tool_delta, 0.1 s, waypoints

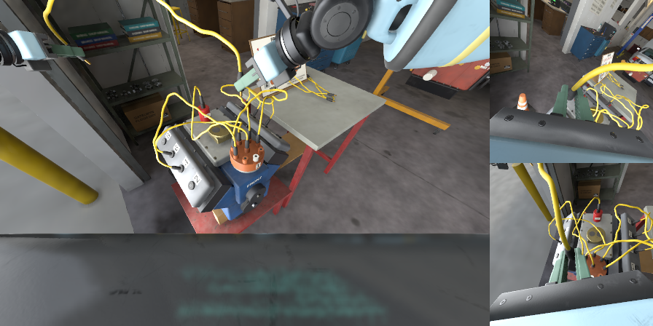R -4 182 377, -63 66 40, 54 1 84, 15. L -475 169 527, 33 36 88, 94 -19 -27, 14. Base. Head 0 52. Camera 1416, 0 79 62, 100 0 0

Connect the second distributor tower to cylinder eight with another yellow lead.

R493501504500500500493 L486497505499500501487 B500500500 E502501
